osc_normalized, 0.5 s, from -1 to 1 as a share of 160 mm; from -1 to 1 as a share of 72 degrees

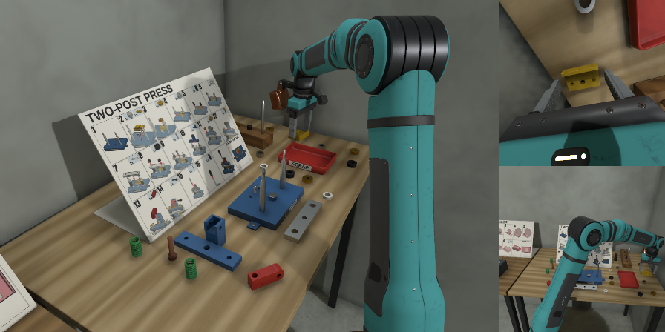R 339 -729 26, 0 0 -100, 43 90 0, 80. Camera 245 383 530, 20 -84 -51, -97 -24 1

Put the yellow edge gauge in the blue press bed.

[-0.002, 0.002, -0.030, 0.000, 0.000, 0.000, 0.27]
